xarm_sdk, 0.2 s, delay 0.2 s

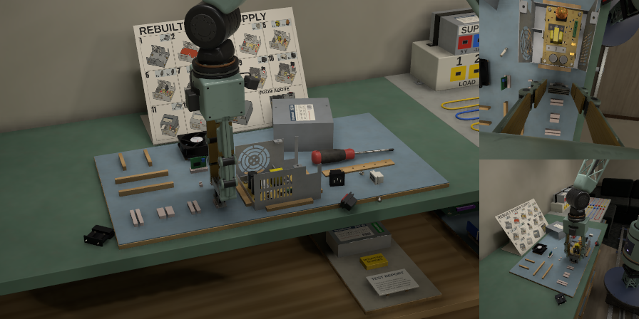R 629 262 69, 0 -1 -100, -88 47 0, 69. Base. Camera -385 1157 816, 65 -61 -46, -69 -72 -3
arm.set_servo_cartesian([629.2, 262.0, 69.0, -180.0, -0.5, -117.8])
arm.set_gripper_position(332)
base.move(0.0, 0.0, 0.0)

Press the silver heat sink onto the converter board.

arm.set_servo_cartesian([629.3, 262.1, 69.1, -180.1, -0.6, -117.8])
arm.set_gripper_position(226)
base.move(0.0, 0.1, 0.0)
